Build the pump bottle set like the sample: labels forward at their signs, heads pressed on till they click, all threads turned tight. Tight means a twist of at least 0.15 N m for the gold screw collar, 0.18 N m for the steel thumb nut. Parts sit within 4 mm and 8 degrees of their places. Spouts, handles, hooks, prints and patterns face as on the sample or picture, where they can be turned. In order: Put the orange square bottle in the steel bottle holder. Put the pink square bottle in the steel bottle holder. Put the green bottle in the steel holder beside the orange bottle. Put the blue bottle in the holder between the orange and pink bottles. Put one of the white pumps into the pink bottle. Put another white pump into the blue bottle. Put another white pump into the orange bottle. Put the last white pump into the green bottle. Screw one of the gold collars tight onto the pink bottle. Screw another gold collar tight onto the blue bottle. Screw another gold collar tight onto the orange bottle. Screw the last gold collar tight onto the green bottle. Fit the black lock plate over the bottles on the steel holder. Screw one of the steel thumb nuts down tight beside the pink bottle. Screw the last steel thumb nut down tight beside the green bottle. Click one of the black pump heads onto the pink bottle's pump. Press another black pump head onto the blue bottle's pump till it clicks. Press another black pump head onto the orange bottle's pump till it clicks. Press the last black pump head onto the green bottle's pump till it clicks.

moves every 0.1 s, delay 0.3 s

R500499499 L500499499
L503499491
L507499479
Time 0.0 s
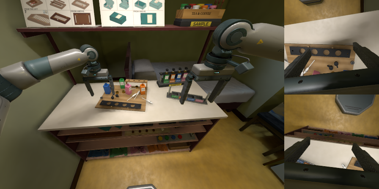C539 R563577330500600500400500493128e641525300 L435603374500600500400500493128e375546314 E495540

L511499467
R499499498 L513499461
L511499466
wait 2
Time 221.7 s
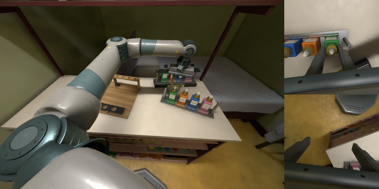C543 R612576270500600500418500557128e654523197 L556608373500600500403500525039e470540373 E534544

L499499500500424499500
L499499500500424499500e501494499
L499499499500425499500
L498499499500425500500
L499499499500425500500
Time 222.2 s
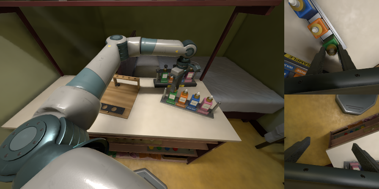C543 R612576270500600500418500557128e654523197 L556608373500600500430500429039e470539372 E534544

L499499500500425500500
L499499500500425500500e503492498
L499499500500424500500
L499499499500424500500
L499499499500424500500
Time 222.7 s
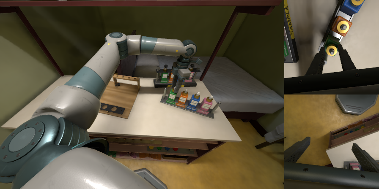C543 R612576270500600500418500557128e654523197 L556608373500600500526500403039e470536372 E534544

L499498499501425500500
L498499500501432500500
L498499500500471500500
L498500499500516500481
L499500499500551500500e501506501
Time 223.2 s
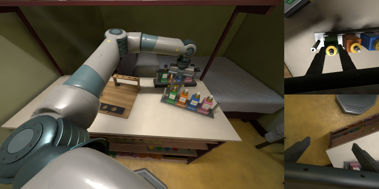C543 R612576270500600500418500557128e654523197 L556607373500600500597500474039e471532371 E534544

L499500499500567500500
L499500499500573500500
L499500499500574500500
L499500500500575500500
L499500500500575500500e502508501
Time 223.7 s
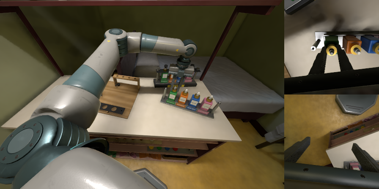C543 R612576270500600500417500557128e654523197 L556607373500600500593500462030e471533371 E534544

L498500500500575500500
L499500500500575500500
L499500500500575500500
L499500500500576500500
L499500500500576500500e503505500
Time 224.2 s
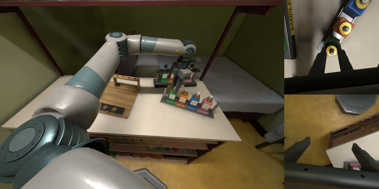C543 R612576270500600500418500557128e654523198 L556608373500600500515500401030e470536372 E534544

L499500500500576500500
L499500500500575500500
L499500500500575500500
L499500500500575500500
L499500500500575499500
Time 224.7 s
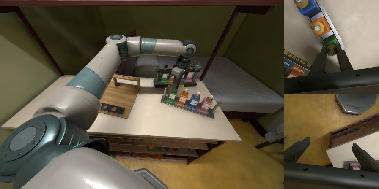C543 R612575270500600500418500557128e654523198 L556607373500600500422500437030e470538372 E534544

L499500499501575499500e500505501
L499500499501575499500
L499500499501576500500
L499500500500572500500
L499500500500552500500
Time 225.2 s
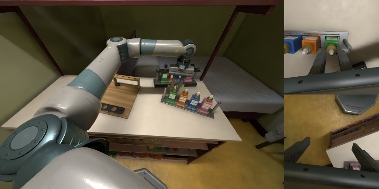C543 R612575270500600500418500557128e654523198 L556608373500600499406500535030e470541373 E534544

L499500500500530500500
hold
hold
hold
hold
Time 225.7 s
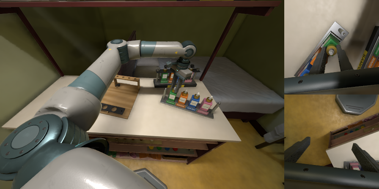C543 R612576270500600500418500557128e654523198 L555609373500600500464500593030e470543373 E534544

hold
L499500499500477500510
L499500499500454500508e502496499
L499499500500435500500
L499498500500428499500
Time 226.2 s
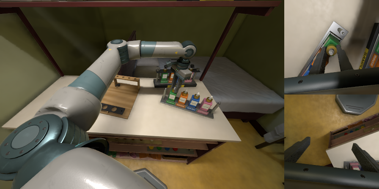C543 R612576270500600500418500557128e654524198 L556609373500600500467500594031e470543373 E534544

L499498499500425499500
L499499499500425500500
L499499499500425500500
L499499500500425500500e503494499
L499499500500424500500
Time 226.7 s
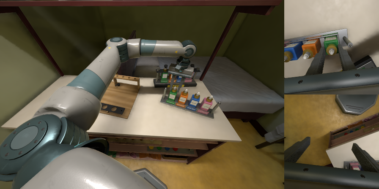C543 R612576270500600500418500557128e654523197 L556608373500600500406500534038e470541373 E534544

L499499500500424500500
L499499499500425500500
L499499499500425500500
L499499499501425500500
L499499500501424500500e501494499
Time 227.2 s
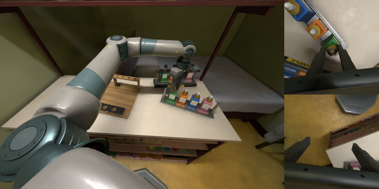C543 R612576270500600500418500557128e654523197 L556608373500600500423500436038e470539372 E534544

L499499500501425500500
L499499500500425499500
L499499499500425499500e503492498
L498499500500424499500
L498498500500424500500
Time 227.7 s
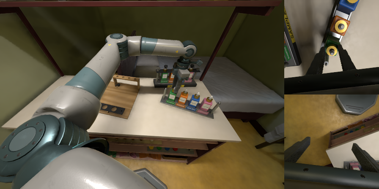C543 R612576270500600500418500557128e654523197 L556609373500600500516500401038e471537372 E534544

L499499499500432500500
L499499499500471500500
L499500499500516500481
L498499500500551500500
L498500500500567500500e502507501
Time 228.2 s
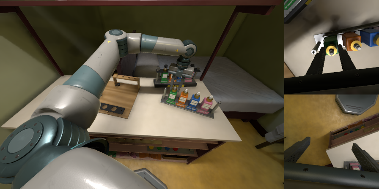C543 R612576270500600500418500557128e654523197 L556608373500600500592500460038e470533372 E534544

L498500500500573500500
L499500500500574500500
L499500500500575500500
L499500500501575500500
L499500500501575499500
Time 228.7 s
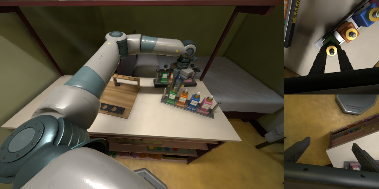C543 R612576270500600500418500557128e654523198 L556608373500600500545500411030e470535372 E534544

L499500500501575499500e501506501
L499500500500575499500
L499500500501576500500
L499500500501576500500
L499500500501575500500
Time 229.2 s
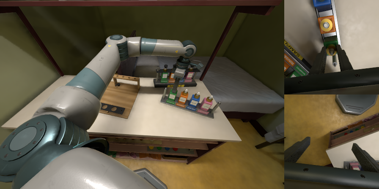C543 R612576270500600500418500557128e654523198 L556608373500600499446499416030e470539372 E534544

L499500500500575499500e502503500
L499500500500575499500
L499500500500575499500
L499500499500575499500
L499500499500576499500
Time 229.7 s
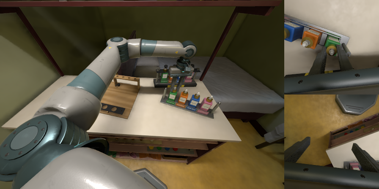C543 R612576270500600500418500557128e654523198 L556609373499600500400499504030e471541373 E534544

L500500499500572499500
L500500499500553500500
hold
hold
hold
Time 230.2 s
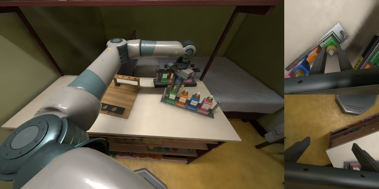C543 R612576270500600500418500557128e654523197 L555608373500600500451500587030e470542373 E534544

hold
hold
L499499499500477499510
L499499499500454499508e499498500
L499499500500436499500
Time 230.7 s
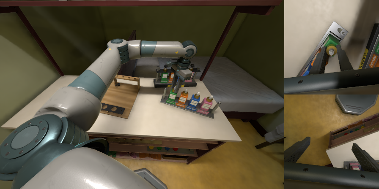C543 R612576270500600500418500557128e654523197 L556608373499600501466499594030e471543373 E534544

L499499500500429499500
L499499500500426499500e503495499
L499499500500425500500
L499499499500425500500
L499498499500425500500
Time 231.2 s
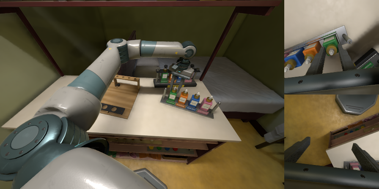C543 R612576270500600500418500557128e654523197 L556609373500600500415500552038e470542373 E534544

L499499499500425499500
L499499500500425499500e502494499
L499499500500425499500
L499499500500425499500
L499499499500425500500
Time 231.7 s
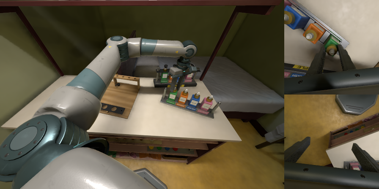C543 R612576270500600500418500557128e654523197 L556608373500600500412500453038e471540372 E534544

L499499499500425500500
L499499499500425500500
L499499500500425500500
L499499500500425500500e501494499
L499499500500425500500
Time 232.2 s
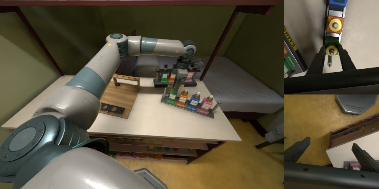C543 R612575270500600500418500557128e654523197 L556608373500600500495500400038e471537372 E534544

L499498500501425500500
L499499499501432500500
L499499499500471500500
L499499499500516500481e500502500
L498500500500551500500
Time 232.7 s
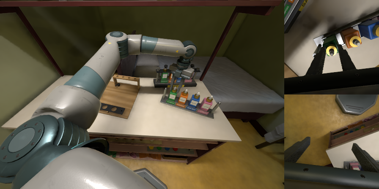C543 R612576270500600500418500557128e654523197 L556609373500600500584500445038e471535372 E534544

L498500500500567499500
L498500500500573500500
L498500500500575500500
L499500500500575500500e503505500
L499500500500575500500
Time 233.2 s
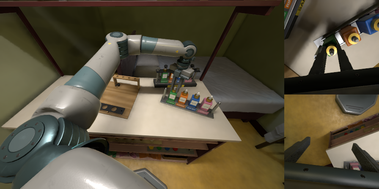C543 R612576270500600500418500557128e654523198 L556609373500600500562500421030e471536372 E534544

L499499500500575500500
L499499500501576499500
L499499500501576499500
L499499500500576499500
L499500500500575499500e500506501
